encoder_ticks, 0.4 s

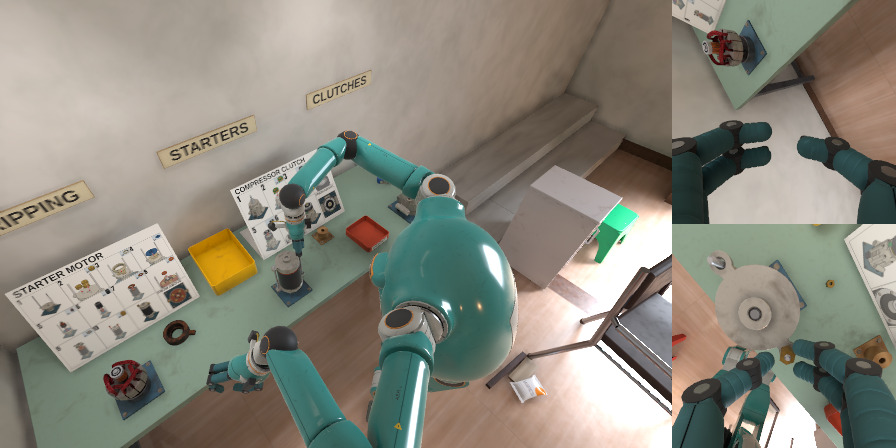R joints 112 45 -75 102 -80 89 -35, 444 -32 198, 0 0 -100, 45 -90 0, 16, tips 0 -18 145, 12 16 147, -12 16 146. L joints 77 120 -57 138 -109 65 -107, 425 432 243, 54 27 -79, -76 -25 -60, 20, tips 0 19 130, 12 -18 131, -12 -18 131. Torso joints 440. Base. Camera 100 606 1087, 22 -65 -73, -95 -32 0
3322,2565,1192,3211,1140,3066,1646,16,0,-18,145,12,16,147,-12,16,146,2924,3413,1401,3617,809,2793,835,20,0,19,130,12,-18,131,-12,-18,131,440,0,0,2048

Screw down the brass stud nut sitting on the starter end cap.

3294,2562,1224,3217,1121,3089,1185,16,0,-18,145,12,17,147,-12,16,146,2924,3413,1401,3617,809,2793,835,20,0,19,130,12,-19,131,-12,-18,131,440,0,0,2048
